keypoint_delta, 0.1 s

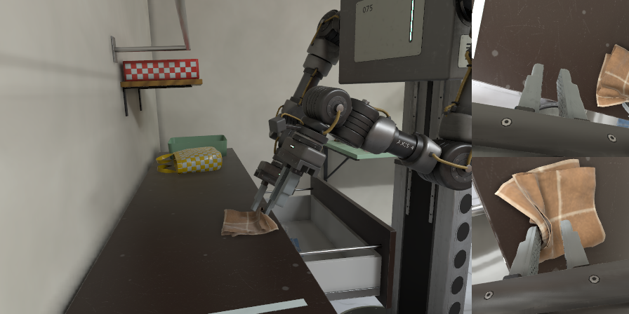R 54 323 848, -49 84 -24, -84 -53 -11, 26. L 79 222 645, -47 88 -6, -20 -4 98, 18. Base. Camera 1162, -1 20 98, 100 4 0

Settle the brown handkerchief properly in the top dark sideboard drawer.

R505486503510502499508505499 L500500500 B500500500
